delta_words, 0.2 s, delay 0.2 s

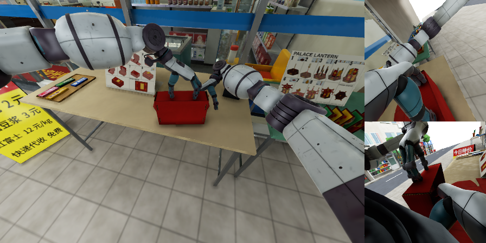R 128 453 515, 6 64 -76, -100 1 -7, 108, tips 21 -3 153, 30 126 155, 6 125 154. L 6 349 489, 1 100 0, -100 1 1, 89, tips 21 -3 153, 30 -111 155, 6 -113 154. Base. Head 0 48. Camera 1344, 0 74 67, 100 0 0

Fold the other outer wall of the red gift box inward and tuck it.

R up 1 away 7 tipaway 1 cw 1 close 1t500500500i500499500m500498500 L left 1 down 5 tipleft 1 open 1t500499500i500499500m500500500 B500500500
